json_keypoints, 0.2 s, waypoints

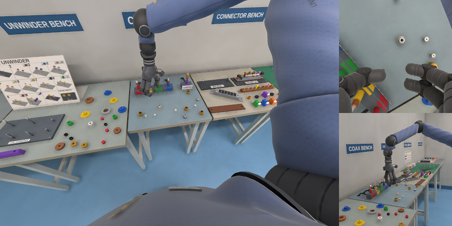R 708 -10 101, -5 5 -100, -80 60 7, 33, tips 0 -29 159, 15 27 160, -15 27 160. Base. Camera 132 -18 566, 63 -12 -77, -18 -98 0
{"arm": {"points": [715.1, -15.5, 220.2, 729.4, -25.8, 98.6, 687.5, 5.8, 102.4], "thumb": [0.0, -28.5, 158.7], "index": [15.2, 26.6, 160.2], "middle": [-15.2, 26.6, 159.7]}, "base": [0.0, 0.0, 0.000]}

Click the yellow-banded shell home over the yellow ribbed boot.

{"arm": {"points": [683.6, -39.0, 190.9, 698.3, -48.5, 69.3, 655.1, -18.7, 73.1], "thumb": [0.0, -28.3, 159.0], "index": [15.2, 27.6, 160.1], "middle": [-15.2, 27.4, 159.8]}, "base": [-0.1, 0.0, 0.000]}
